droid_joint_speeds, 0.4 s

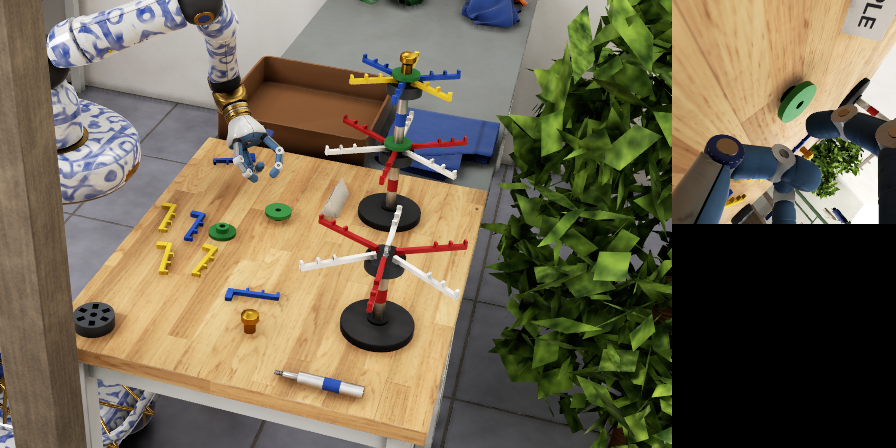R joints -18 61 38 112 85 -84 -18, 469 178 54, 57 -54 -61, 45 -42 79, 30, tips 0 17 114, 23 13 139, -23 13 139. Torso joints 589. Base. Camera 1035 -1544 1132, -18 82 -55, 96 27 7

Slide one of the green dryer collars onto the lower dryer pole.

[0.69, -0.58, 0.19, 0.87, -0.97, 0.76, 0.48, 0.47, 0.000, -0.092, 0.041, 0.036, 0.021, 0.035, -0.033, 0.017, 0.031, -0.002, 0.000, 0.000, 0.000]
